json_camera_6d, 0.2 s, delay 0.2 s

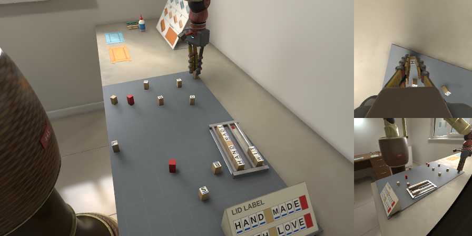R 86 -219 967, 2 76 65, 64 49 -59, 17. Camera 522, -2 -76 -65
{"arm": {"position": [0.086, -0.219, 0.967], "rotation": [0.767, -0.426, 0.479, 0.641, 0.487, -0.593], "gripper": 0.017}}

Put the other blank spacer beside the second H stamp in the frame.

{"arm": {"position": [0.092, -0.251, 0.906], "rotation": [0.723, -0.457, 0.518, 0.690, 0.455, -0.562], "gripper": 0.014}}
